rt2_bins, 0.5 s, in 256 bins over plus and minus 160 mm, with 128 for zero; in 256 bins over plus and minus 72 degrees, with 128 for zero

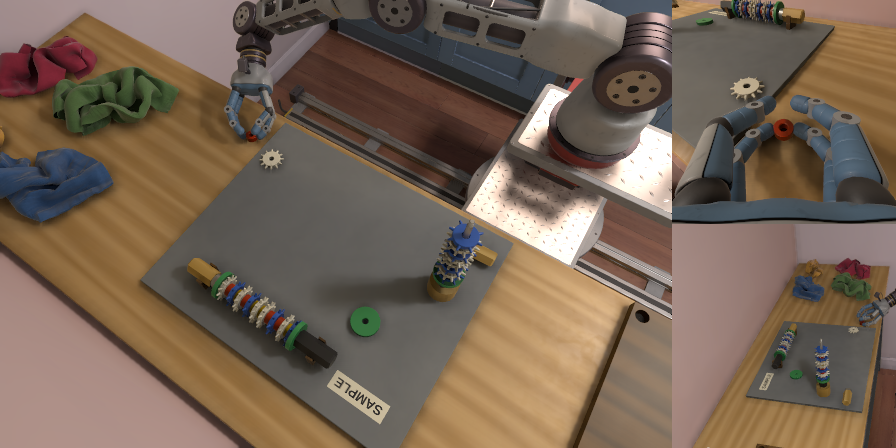R 636 -633 27, 78 47 -42, 52 -86 0, 15, tips 18 -16 146, 18 15 146, -18 18 147, -18 -19 147. Base. Camera 1074 -56 853, -37 -30 -88, -57 82 -4

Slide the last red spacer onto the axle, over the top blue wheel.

0 128 129 139 128 128 128 224 128 128 128 128 128 128 128 128 128 128 128 128 128 128 128
